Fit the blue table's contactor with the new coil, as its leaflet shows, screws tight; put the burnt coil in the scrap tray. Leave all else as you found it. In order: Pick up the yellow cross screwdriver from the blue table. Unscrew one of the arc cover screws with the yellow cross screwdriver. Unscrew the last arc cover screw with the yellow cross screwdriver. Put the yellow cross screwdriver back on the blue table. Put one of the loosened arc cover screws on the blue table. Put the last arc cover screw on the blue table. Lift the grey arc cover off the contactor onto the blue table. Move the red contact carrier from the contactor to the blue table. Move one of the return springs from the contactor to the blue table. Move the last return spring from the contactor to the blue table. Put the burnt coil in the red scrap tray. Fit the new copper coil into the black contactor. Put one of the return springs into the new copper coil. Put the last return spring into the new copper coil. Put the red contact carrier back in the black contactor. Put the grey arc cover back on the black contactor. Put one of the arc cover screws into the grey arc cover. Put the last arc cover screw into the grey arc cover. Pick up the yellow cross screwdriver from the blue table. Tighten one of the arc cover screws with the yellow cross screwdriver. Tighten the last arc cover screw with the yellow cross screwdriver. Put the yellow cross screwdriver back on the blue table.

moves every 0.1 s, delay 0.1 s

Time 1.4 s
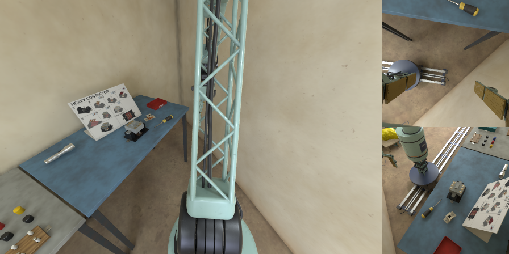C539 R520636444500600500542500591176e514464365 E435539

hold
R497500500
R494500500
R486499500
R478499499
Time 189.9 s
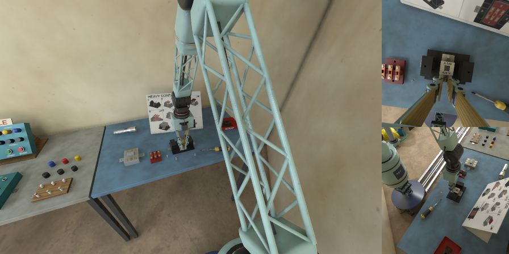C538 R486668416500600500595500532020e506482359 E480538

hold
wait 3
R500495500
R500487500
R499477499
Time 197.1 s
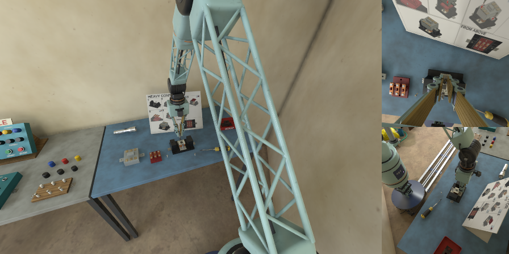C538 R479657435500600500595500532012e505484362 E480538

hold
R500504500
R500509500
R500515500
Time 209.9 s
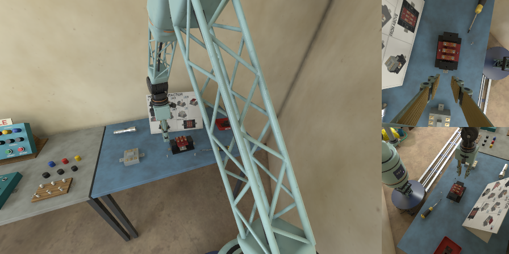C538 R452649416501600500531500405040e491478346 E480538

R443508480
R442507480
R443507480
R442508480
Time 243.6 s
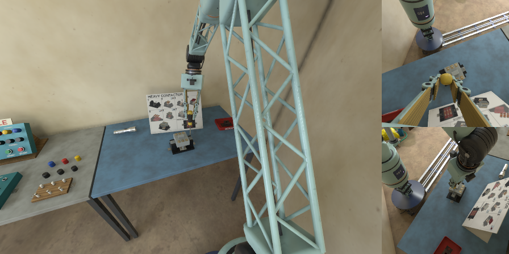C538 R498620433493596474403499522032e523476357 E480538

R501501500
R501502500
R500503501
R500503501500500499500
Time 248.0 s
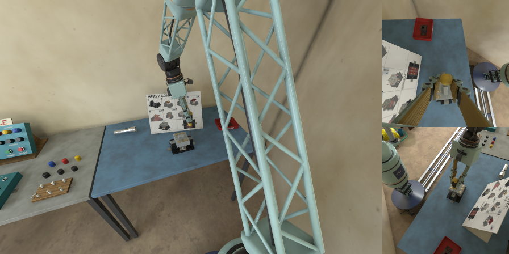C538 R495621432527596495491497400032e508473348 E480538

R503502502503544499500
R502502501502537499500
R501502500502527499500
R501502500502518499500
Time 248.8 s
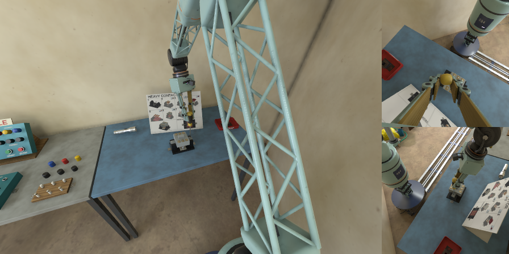C538 R496621433518596479425499433032e511477355 E480538

R500499499501492500500
R499496498500485501500
R499495497500475500500
R499496495500466500500
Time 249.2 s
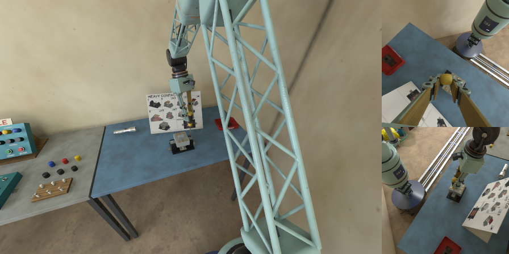C538 R496621432520596483437499422032e510475351 E480538

R499498495500458500500
R500499495500453500500
R501498495501451500500
R502498496501452500500
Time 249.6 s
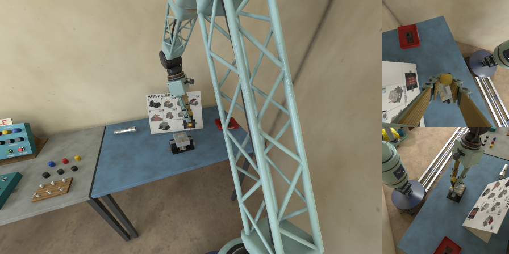C538 R496620430526596501509499400032e509468341 E480538

R502498497500455500500
R502499498500458501500
R503499498500460501500
R503499498500463500500
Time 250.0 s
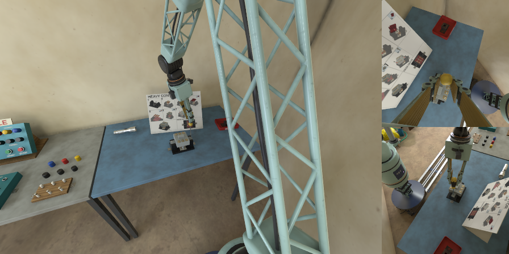C538 R496620429521596516563499423032e513462331 E480538

R503499499500466500500
R502499499499468500500
R502499499499471501500
R502500500500473501500
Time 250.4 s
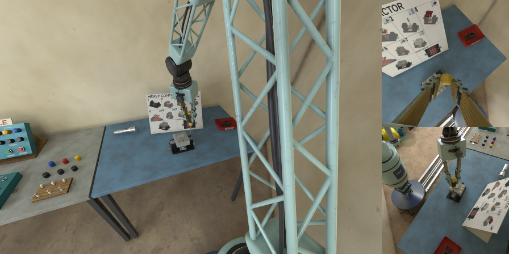C538 R498620428509596525595499470032e518458326 E480538

R503500500500474500500
R502499501500475500500
R502499501499476500500
R502500500499476501500
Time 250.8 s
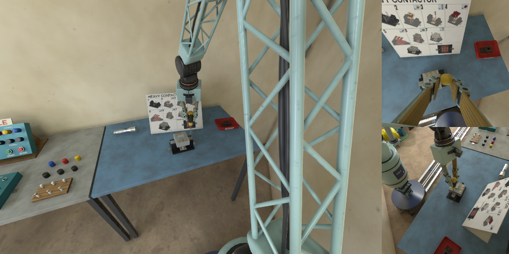C538 R498620429500596526600498508032e523457324 E480538

R502500500500477501500
R502499501500477501500
R501499501500477500500
R501500502500477500500
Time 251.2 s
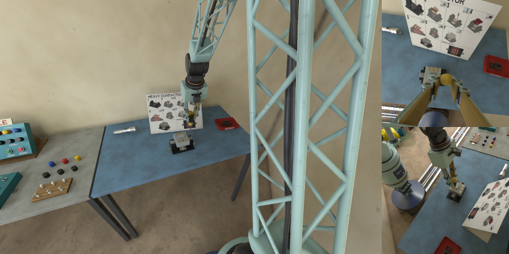C538 R499620429491596525592499539032e527457325 E480538

R502500502500477500500
R502500501500476500500
R501500502500475501500
R501500502500474501500
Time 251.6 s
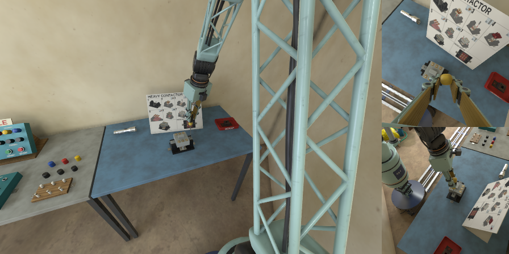C538 R500620429483597520572498569032e530458328 E480538

R501501503500471500500
R501501503500469500500
R501500504500467500500
R500500503499464500500
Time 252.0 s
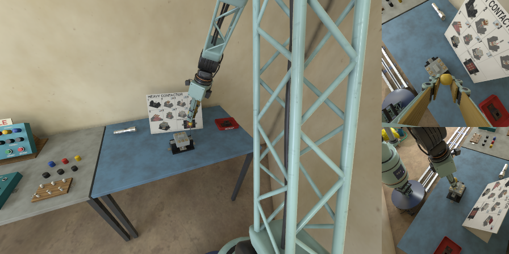C538 R500620431476597510534498594032e532461335 E480538

R499500504499461501500
R498500504500458501500
R498501503500456500500
R498501502500459500500
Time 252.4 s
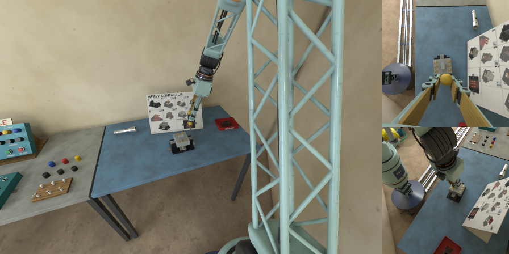C538 R500620432474596494473499596032e532467345 E480538

R499501502500463500500
R500501500500472500500
R499502500500482500500
R500504499500491500500
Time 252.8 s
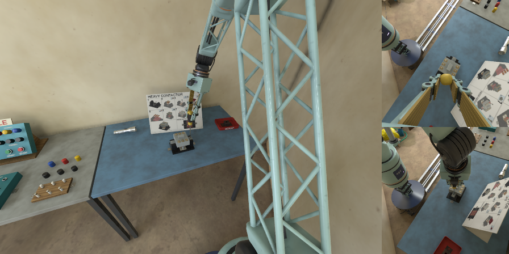C538 R500620433481596482430499572032e529472352 E480538

R501505500500499500500
R502503499500507500500
R502502498500515500500
R502502496500525500500
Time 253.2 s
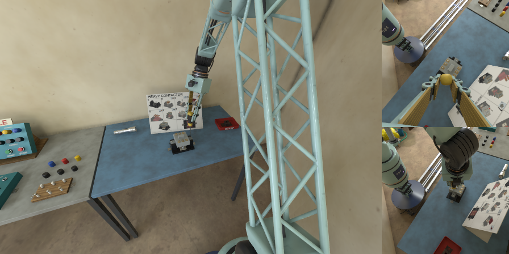C538 R500621432480596483432499573032e530471351 E480538

R501502496500533499500
R500502495499540499500
R499502496498544499500
R499502496498542499500
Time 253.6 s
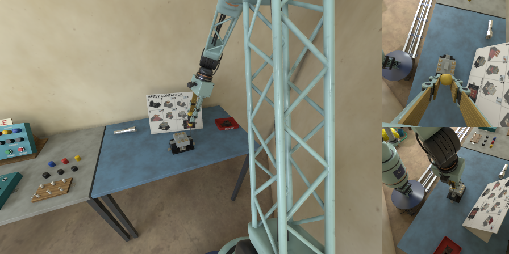C538 R500621431473596498480497598032e533464340 E480538

R498502497497539500500
R498502498497537500500
R498502498497534500500
R498502498498532500500
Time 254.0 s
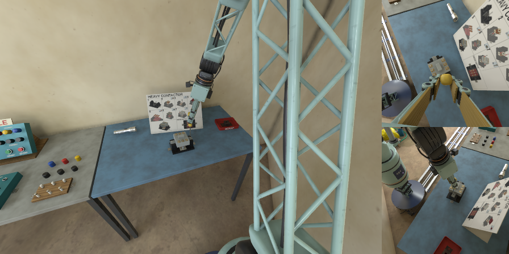C538 R500621429477596513539497592032e531459332 E480538

R498502498498529501500
R498502499498526501500
R498502499498525501500
R498502499499524501500
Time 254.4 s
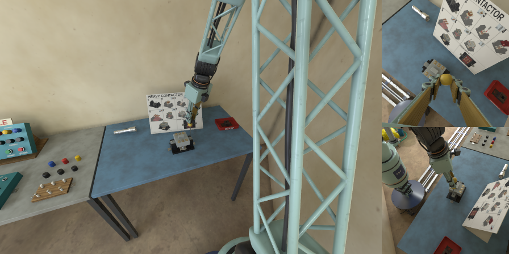C538 R499621429484596521575498566032e528458327 E480538

R498502499499523501500
R498502500499522501500
R498502500499522501500
R498502499500522502500
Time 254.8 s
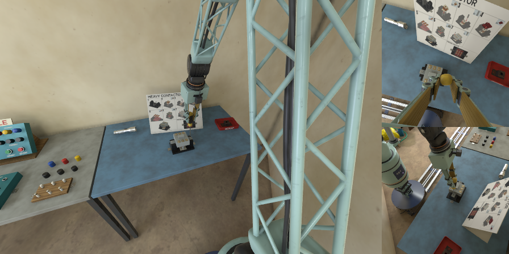C538 R498621429493596525594498535032e525457325 E480538

R498502500500521502500
R498502501499521501500
R497502501499523501500
R497502501500524501500
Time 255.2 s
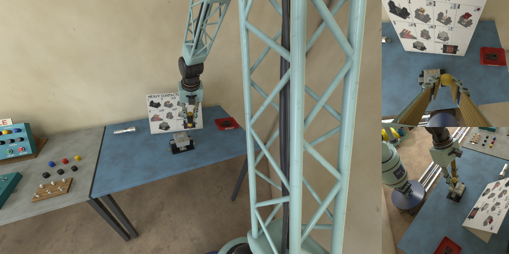C538 R498621428502596526600498502032e521458326 E480538

R497502501500525502500
R498502501500526502500
R498502502500528502500
R497502502501531502500
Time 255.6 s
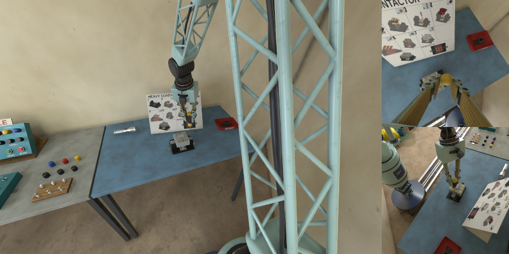C538 R497621429512596523593497462032e515460328 E480538

R497502503501533501500
R498502503501535501500
R499502504501539502500
R500502505502542502500
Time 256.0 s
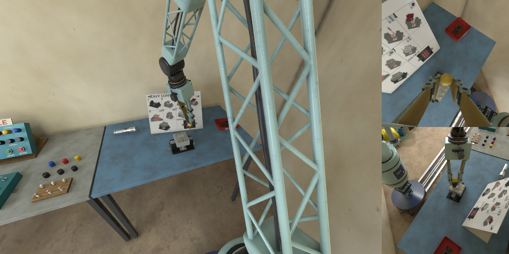C538 R496621430523596514560497420032e510465336 E480538

R501502505502545501500
R501502505502547500500
R502502505502549500500
R503502504502550500500
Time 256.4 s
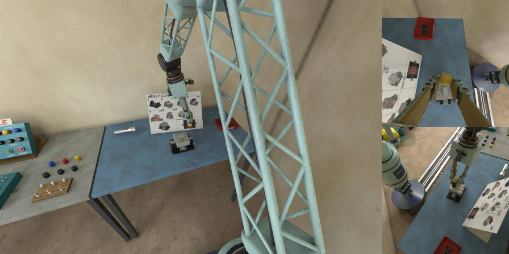C538 R495621432526596496494497400032e508472347 E480538

R503502502502546499500
R502502501502538499500
R501502500502527499500
R501502500501518499500
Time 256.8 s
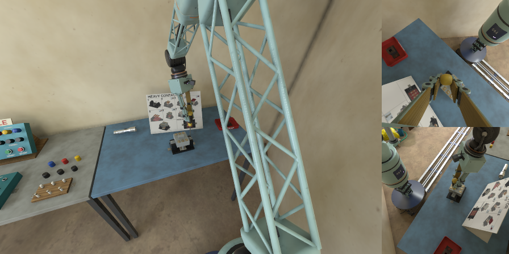C538 R496622433519596481435498424032e511477354 E480538

R500502500501510499500
hold
hold
R500502500
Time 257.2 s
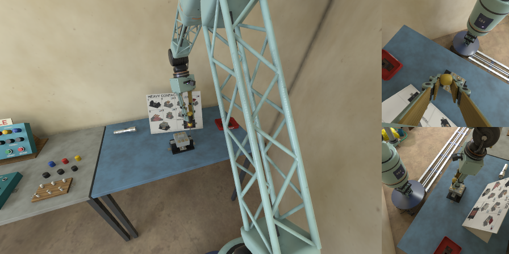C538 R496622433517596480425499434032e512477355 E480538

R500501500500498500500
R500499499500492501500
R499496497500485501500
R498495496500475500500
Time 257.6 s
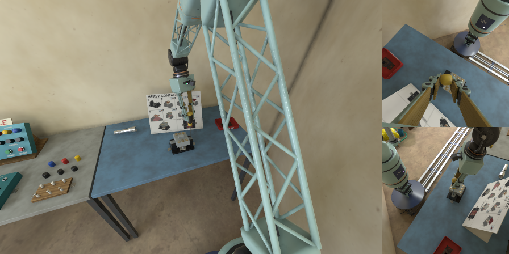C538 R496621432518597481431498428032e511476353 E480538

R498495495500466500500
R500498496501458500500
R500499496500453500500
R501498496501452500500
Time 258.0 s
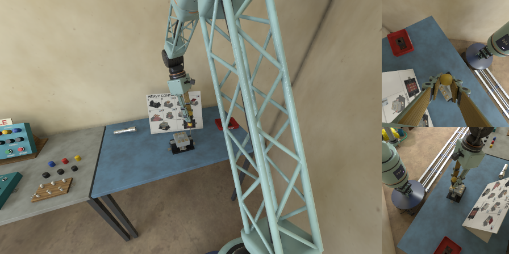C538 R496620430525597493480498402032e509470344 E480538

R501499496501452500500
R502498496500454500500
R502499498500458500500
R503500499500461500500
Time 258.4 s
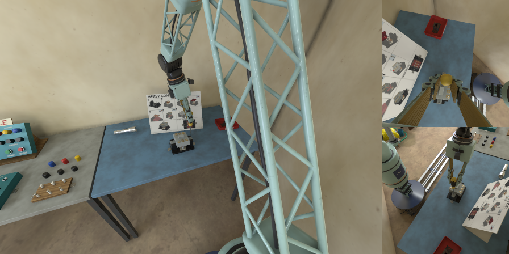C538 R496620429523596512550499414032e512463333 E480538

R503499499500464501500
R503499499500465501500
R502499499499468500500
R502499499500471500500
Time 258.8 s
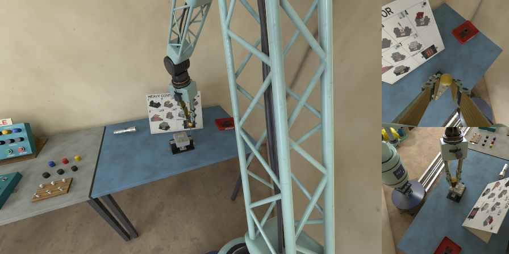C538 R497620429513597523589499454032e517459327 E480538

R502499500500472500500
R502499500499473501500
R502500501499475501500
R502500500500476500500
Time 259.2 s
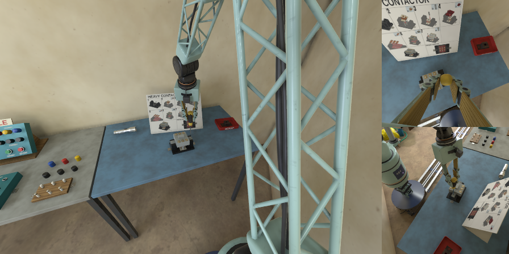C538 R498620429503597526600499494032e522457325 E480538

R502499500500476500500
R502500500500477500500
R501500501500477501500
R501500501500477501500
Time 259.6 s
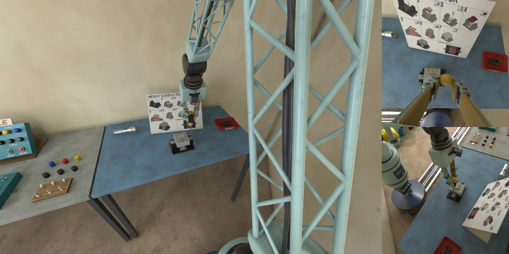C538 R499620429494597525595498530032e526457325 E480538

R502500502500477500500
R502500502500477500500
R501499501500475500500
R501500502500474500500
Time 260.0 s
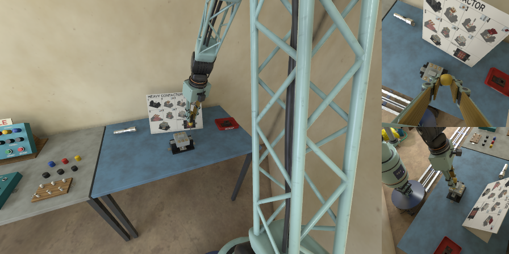C538 R500620429485597521579498562032e529457327 E480538

R502500502499472500500
R501500503499471501500
R501500503500469501500
R500500503500466501500
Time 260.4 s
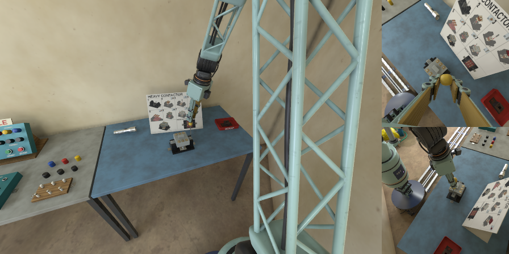C538 R500620430478597512545499589032e532460333 E480538

R500500503500464500500
R499501504500462500500
R498501503500458500500
R498501503500456500500
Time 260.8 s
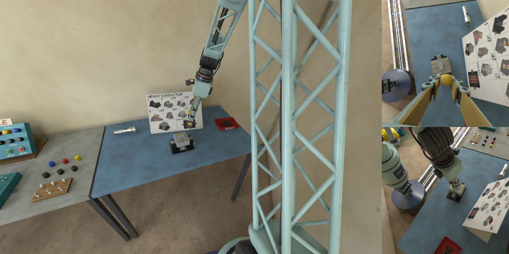C538 R500620432475597498489499599032e532465343 E480538

R498500502499459500500
R499501501500464500500
R500502500500473500500
R500502500500483500500
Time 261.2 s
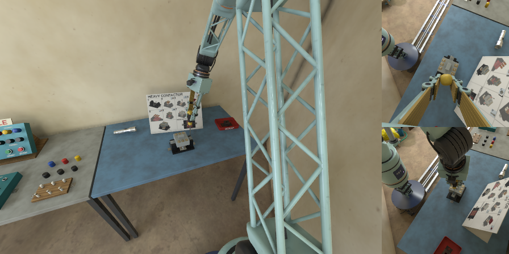C538 R499620432480597484435499576032e529471350 E480538

R500504500500492500500
R501505499500499500500
R502503498500508500500
R502502498500516500500
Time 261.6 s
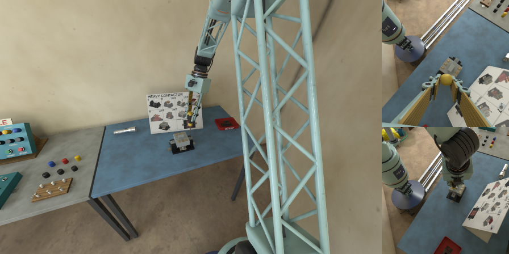C538 R500622432480596483430498572032e529472351 E480538

R502502497500525499500
R501502496499534499500
R500502496499541499500
R499502496499544499500
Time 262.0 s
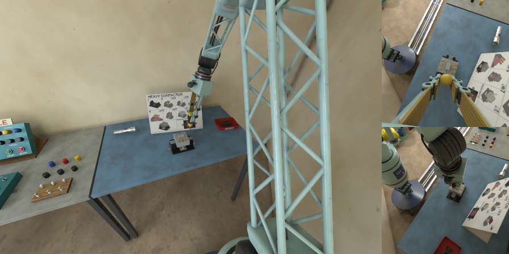C538 R500622431474596493465497594032e532466343 E480538

R499502496498542499500
R499502497497539500500
R499502498497536500500
R498502499497533500500
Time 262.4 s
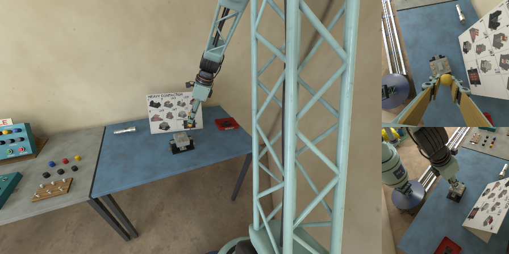C538 R500622430475596511528496596032e532460333 E480538

R498502499497531500500
R498502499498528501500
R498502498498526501500
R498502499498525501500
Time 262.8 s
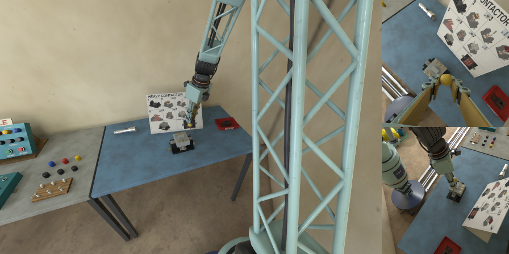C538 R499622429483596520568497573032e529458328 E480538

R498502499498524501500
R499502499499523502500
R499502499499522502500
R498502500498522502500
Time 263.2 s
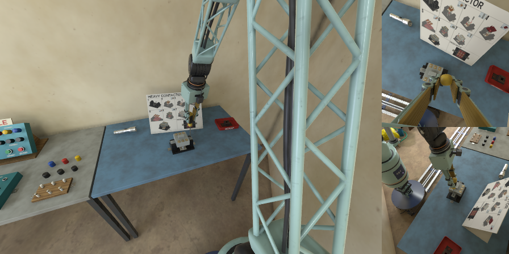C538 R499622429491596525590497543032e525457326 E480538

R497502500499522501500
R498502500500522501500
R498502501499523502500
R498502501499523502500
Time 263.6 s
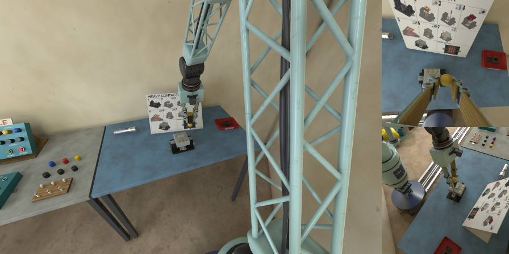C538 R498622429501596527600497509032e521458326 E480538

R498502500500524502500
R497502500500526502500
R497502502500527502500
R497502503500528502500
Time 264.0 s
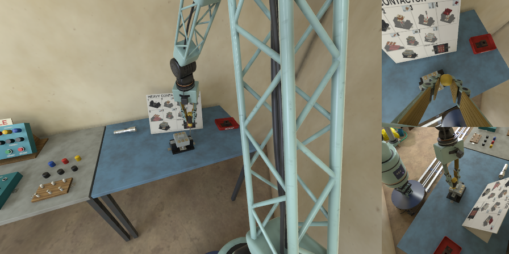C538 R497622429512596523593497464032e516460328 E480538

R498502502501531502500
R498502503501533502500
R499502504501536502500
R500502504501539502500
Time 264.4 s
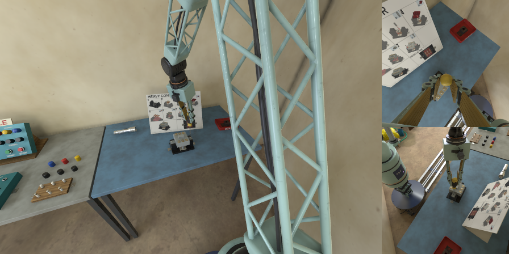C538 R496622430521596516569497428032e511464334 E480538

R500502505502542502500
R501502505502545501500
R501502505502547500500
R502502504502549500500
